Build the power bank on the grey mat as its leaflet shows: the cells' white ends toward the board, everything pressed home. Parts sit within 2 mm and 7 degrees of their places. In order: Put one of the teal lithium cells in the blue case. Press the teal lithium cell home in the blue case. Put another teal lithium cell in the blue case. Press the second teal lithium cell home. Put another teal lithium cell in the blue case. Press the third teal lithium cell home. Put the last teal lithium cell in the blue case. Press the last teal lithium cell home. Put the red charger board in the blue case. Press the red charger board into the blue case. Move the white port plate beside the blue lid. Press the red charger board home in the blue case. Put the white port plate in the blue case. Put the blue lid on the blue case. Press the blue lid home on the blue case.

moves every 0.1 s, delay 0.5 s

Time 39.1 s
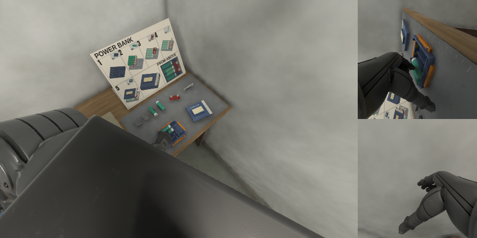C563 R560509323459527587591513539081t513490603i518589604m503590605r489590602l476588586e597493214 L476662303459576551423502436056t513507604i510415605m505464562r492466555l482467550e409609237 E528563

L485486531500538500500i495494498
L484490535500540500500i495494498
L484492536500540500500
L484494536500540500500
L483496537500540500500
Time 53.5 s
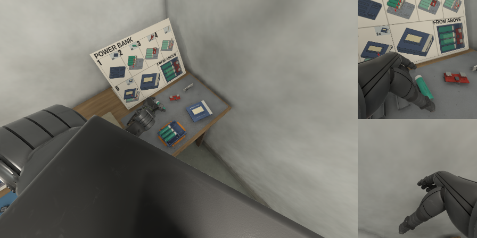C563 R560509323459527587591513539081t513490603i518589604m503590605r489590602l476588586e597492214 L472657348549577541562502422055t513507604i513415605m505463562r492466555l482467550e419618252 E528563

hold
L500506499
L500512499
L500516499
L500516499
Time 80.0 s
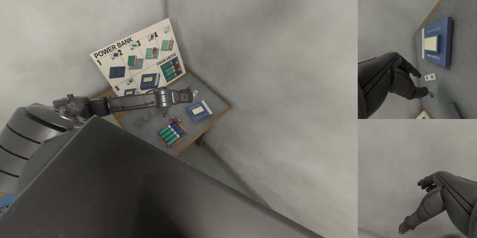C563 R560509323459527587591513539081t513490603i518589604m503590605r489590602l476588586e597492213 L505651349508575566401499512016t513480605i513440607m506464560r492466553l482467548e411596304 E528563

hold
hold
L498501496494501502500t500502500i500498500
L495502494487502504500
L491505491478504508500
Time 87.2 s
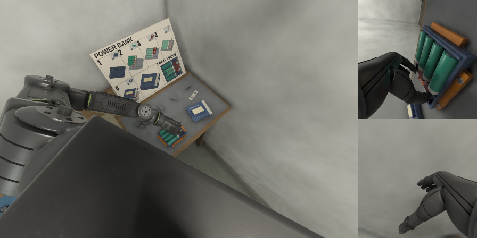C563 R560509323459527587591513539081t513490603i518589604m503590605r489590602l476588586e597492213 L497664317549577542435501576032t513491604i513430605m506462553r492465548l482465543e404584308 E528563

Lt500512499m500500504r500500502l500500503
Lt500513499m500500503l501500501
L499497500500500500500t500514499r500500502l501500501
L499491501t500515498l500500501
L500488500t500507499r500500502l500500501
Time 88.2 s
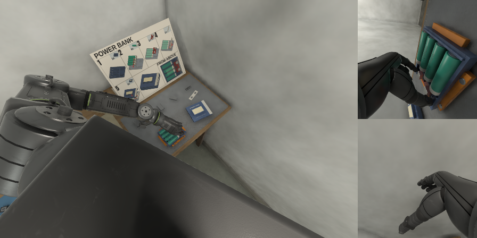C563 R560509323459527587591513539081t513490603i518589604m503590605r489590602l476588586e597492214 L497662317549577541435501576044t513500605i512424605m506463562r492466554l482467549e403582309 E528563

L500499499
L495498503502500501500
L487496511505500504500
L482496517506500506500
L482498517506500506500
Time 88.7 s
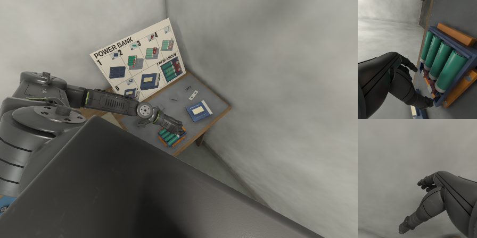C563 R560509323459527587591513539081t513490603i518589604m503590605r489590602l476588586e597492213 L497661318549577541435501576042t513498604i512424605m506463562r492466555l482467550e403581309 E528563

L487503513505500504500
L492508506
L496513502
L499516500
L500514499
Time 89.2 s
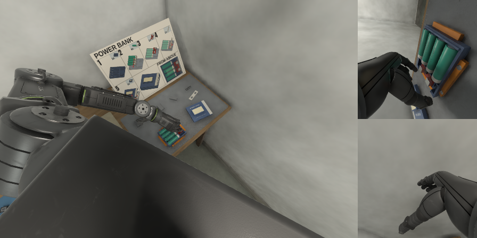C563 R560509323459527587591513539081t513490603i518589604m503590605r489590602l476588586e597492213 L492660322545577545435494576042t513498604i512424605m506463562r492466555l482467550e402578309 E528563

Li501500500
hold
Li504499500
Li504499501
Li505499501
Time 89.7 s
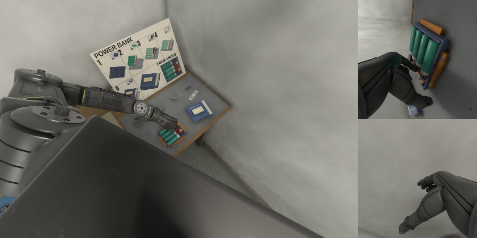C563 R560509323459527587591513539081t513490603i518589604m503590605r489590602l476588586e597492214 L491664324545576547435491576042t513498604i510424605m506463562r492466555l482467550e402580309 E528563

Li505498501
L499502501t500504501i506494501e503495507
L499492501t500509500i507487499e501488508
L501486504498497501500t500512499i508481497
L504483510492493497500i508482495
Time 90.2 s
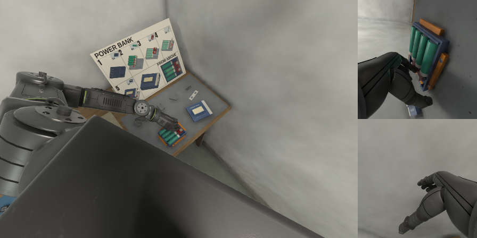C563 R560509323459527587591513539081t513490603i518589604m503590605r489590602l476588586e598492214 L491664324545576547435493576041t513498604i510425605m506463562r492466555l482467550e402581308 E528563

L508483516485488493500
L512482522478483489500i498498499
L515483527474479488500i495504502
L517483530472477487500i494505503
L517486532472476488500
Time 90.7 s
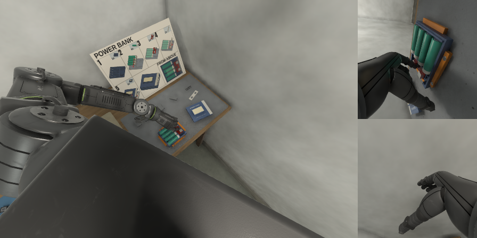C563 R560509323459527587591513539081t513490603i518589604m503590605r489590602l476588586e597492213 L491661325544577546433494574060t513509604i518410603m506463562r492466555l482467550e402578309 E528563

L518488531471475490500e511519498
L517491531471474491500e513522497
L517493530471474493500e514521498
L517495530471474494500e516518501
L517497531471474496500e518514506
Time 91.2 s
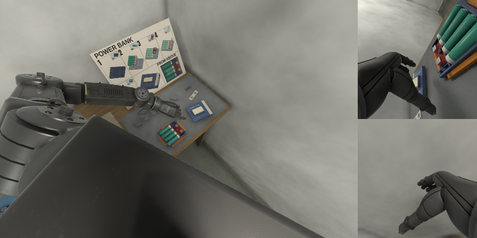C563 R560509323459527587591513539081t513490603i518589604m503590605r489590602l476588586e597492213 L497655335546584530418527550061t513511603i513410604m506463562r492466555l482467550e403583308 E528563

L517499531471473497500e520507512
L517500531471473499500e521501517
L517501530471473500500e522497520
L517502530471473502500
L518504530471473503500
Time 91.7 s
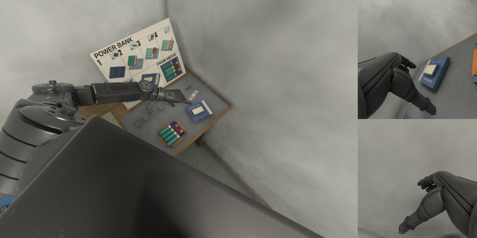C563 R560509323459527587591513539081t513490603i518589604m503590605r489590602l476588586e597492213 L503653347546588511411546504060t513511603i513413604m506463562r492466555l482467550e409590308 E528563

L518504531471473505500
L517506531472474506500
L516507531473474508500
L514508529476476508500
L511508524480480508500
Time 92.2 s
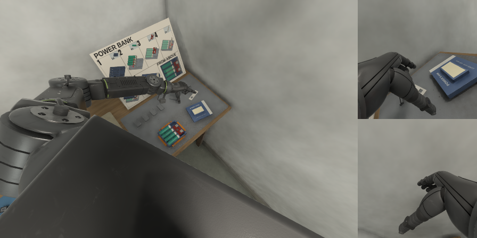C563 R560509323459527587591513539081t513490603i518589604m503590605r489590602l476588586e597492213 L510654358545589491419537455060t513511603i513413604m506463562r492466555l482467550e418588316 E528563

L507507518486486506500
hold
hold
hold
hold
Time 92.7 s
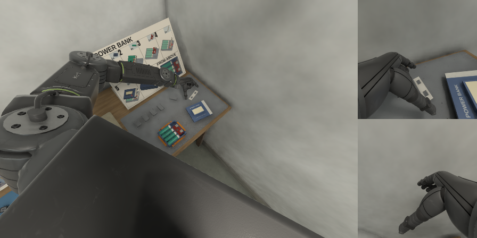C563 R560509323459527587591513539081t513490603i518589604m503590605r489590602l476588586e597492213 L517657369543586474437507422060t513511603i513413604m506463562r492466555l482467550e433578328 E528563

hold
hold
L500508498
L500516497499499501500
L500520497
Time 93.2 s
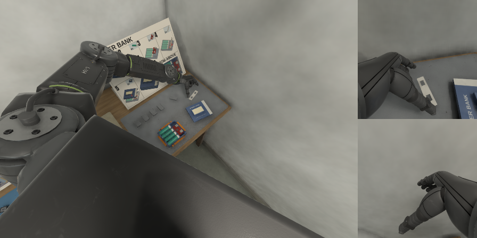C563 R560509322459527587591513539081t513490603i518589604m503590605r489590602l476588586e597492213 L518658371542586470443500418060t513511603i513413604m506463562r492466555l482467550e438576330 E528563

L500519497
L500515498
L499513498
L500509498
hold
hold
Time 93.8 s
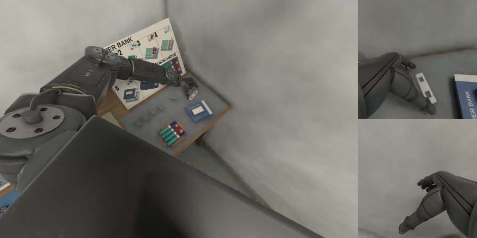C563 R560509322459527587591513539081t513490603i518589604m503590605r489590602l476588586e597492213 L518663371542586470443499418060t513511603i513413604m506463562r492466555l482467550e440580329 E528563

L500503499i499498499
hold
Li498498499
Lt499497501i498502501
Lt499491502i499508501
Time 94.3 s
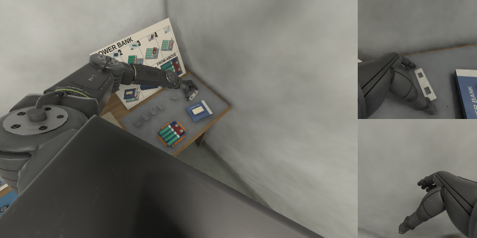C563 R560509323459527587591512539081t513490603i518589604m503590605r489590602l476588586e597492214 L518666371542586470443499418061t513511603i514412604m506463562r492466555l482467550e441584328 E528563

Lt499488501i499512501
Li499513501
Lt498486501i498510501
Lt497492501i498510501
Lt497493500i498510501
Lt497493500
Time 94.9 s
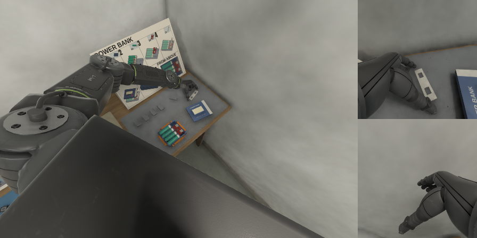C563 R560509323459527587591513539081t513490603i518589604m503590605r489590602l476588586e597492214 L518666372542586471443500418058t514509604i514413604m506463562r492466555l482467550e441584328 E528563

Li499511501
Lt497496500i499508501
Lt497491501i499513502m500500499r500500499l500500499
Lt497488501i499516502m500500497r500500497l500500498
Ll501500498
